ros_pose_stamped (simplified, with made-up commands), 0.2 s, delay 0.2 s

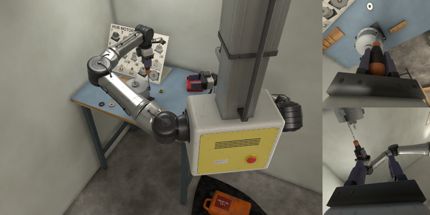R 452 60 1008, -2 100 0, -100 -2 0, 56. L 564 285 1069, 0 0 -100, -97 -26 0, 29. Base. Camera -666 279 1922, 72 -3 -69, -9 -100 -4
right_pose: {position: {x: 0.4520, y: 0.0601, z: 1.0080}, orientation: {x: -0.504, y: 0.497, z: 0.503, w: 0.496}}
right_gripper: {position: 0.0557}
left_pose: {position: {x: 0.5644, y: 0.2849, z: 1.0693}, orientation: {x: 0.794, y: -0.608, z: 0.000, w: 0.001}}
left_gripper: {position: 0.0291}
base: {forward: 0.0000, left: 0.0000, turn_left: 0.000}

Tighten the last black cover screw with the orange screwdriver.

right_pose: {position: {x: 0.4518, y: 0.0599, z: 1.0078}, orientation: {x: -0.505, y: 0.496, z: 0.503, w: 0.496}}
left_pose: {position: {x: 0.5654, y: 0.2846, z: 1.0672}, orientation: {x: 0.425, y: -0.905, z: 0.000, w: 0.000}}
left_gripper: {position: 0.0231}
base: {forward: 0.0002, left: -0.0001, turn_left: 0.000}
